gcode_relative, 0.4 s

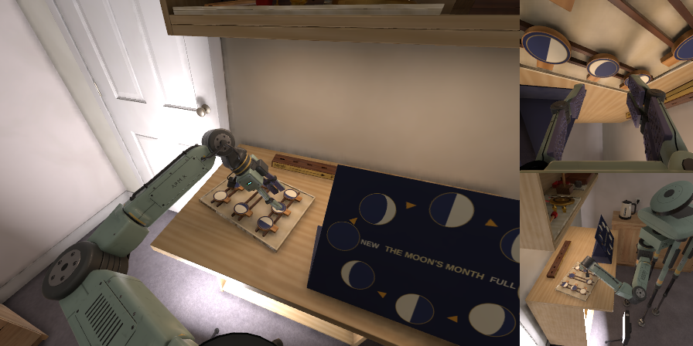R 642 -187 71, -17 -61 -77, 94 -33 5, 58. Base. Camera 239 -23 512, 75 -21 -63, -26 -96 0

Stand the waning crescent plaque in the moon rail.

G91 G1 X2.2 Y-9.8 Z-5.6 A0.4 B2.4 C1.1 S57.8
